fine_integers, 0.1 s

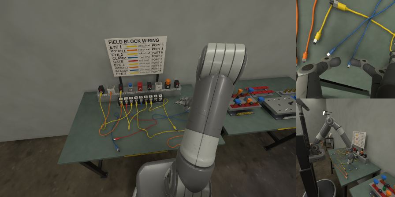R 501 -244 79, 13 1 -99, 88 45 12, 25, tips 0 -25 158, 30 125 157, 0 23 160, -30 124 157. Base. Head -8 47. Camera 19 145 815, 67 -9 -73, -14 -99 0
50130,-24407,7892,15883,25853,1207,2469,0,-2533,15771,3034,12454,15676,0,2265,16030,-3034,12434,15675,0,0,0,-1378,8215

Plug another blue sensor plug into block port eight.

50017,-24751,7674,15981,25697,1090,2478,0,-2579,15813,3034,12399,15722,0,2254,16038,-3034,12499,15635,8,0,0,-1376,8217
